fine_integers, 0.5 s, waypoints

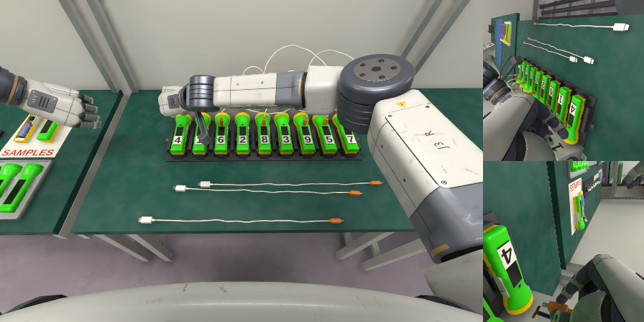R 644 189 142, 73 3 -68, -9 99 -6, 0, tips 15 37 125, 16 59 126, 7 45 63, -10 43 56, -22 42 51. L 519 382 214, 60 0 -80, 28 94 21, 13, tips 15 -27 124, 16 -66 125, 6 -43 74, -10 -41 66, -21 -39 59. Base. Head 0 55. Camera 122 1 605, 57 0 -82, 0 -100 0
64365,18922,14225,-1356,23113,-213,0,1527,3719,12452,1574,5861,12570,678,4496,6318,-1040,4305,5591,-2202,4191,5131,51948,38206,21421,4491,24671,1534,1328,1485,-2666,12418,1557,-6648,12503,617,-4340,7424,-975,-4051,6572,-2115,-3871,5924,0,0,0,6,9612

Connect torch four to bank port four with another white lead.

65487,21392,9522,-104,22337,180,0,1671,5563,11706,1898,4091,11873,674,4501,6315,-1013,4252,5600,-2150,4150,5139,50922,40082,21565,4503,24697,1562,1362,1499,-2669,12418,1529,-6628,12504,633,-4343,7400,-977,-4053,6587,-2092,-3872,5925,0,7,1,2,9611
